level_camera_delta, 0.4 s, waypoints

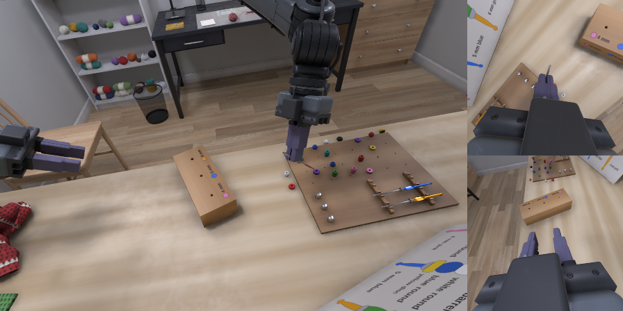R -360 321 347, 83 52 19, 22 0 -98, 30. L 90 363 356, -18 89 -43, -66 22 72, 2. Base. Camera 512, -7 70 71, 99 10 0

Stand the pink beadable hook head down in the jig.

R501500501 L389471494471478536499 B500500500
